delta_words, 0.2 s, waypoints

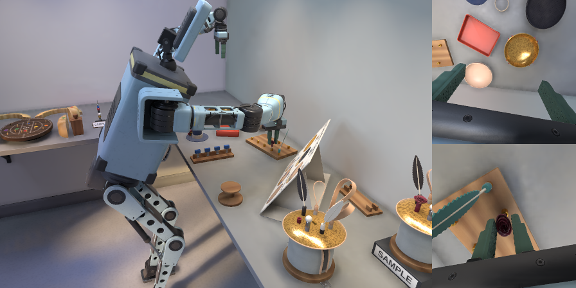R 288 705 1478, 1 100 -1, -95 0 -32, 23. L 26 353 1872, 0 100 0, -26 0 97, 110. Base. Camera 774, 0 44 90, 100 -1 0

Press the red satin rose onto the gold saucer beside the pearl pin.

R up 16 close 9 L right 1 up 1 tipaway 0 B500500500
